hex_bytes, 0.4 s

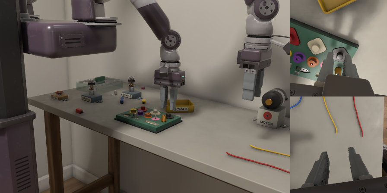R 294 197 759, 0 100 0, -65 0 -76, 40. L 87 296 959, 0 100 0, 88 0 -48, 22. Base. Camera 356, 1 27 96, 100 -2 0

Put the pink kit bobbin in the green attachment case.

80080080080080080092FB0456F7047EE83B873AA6800800800
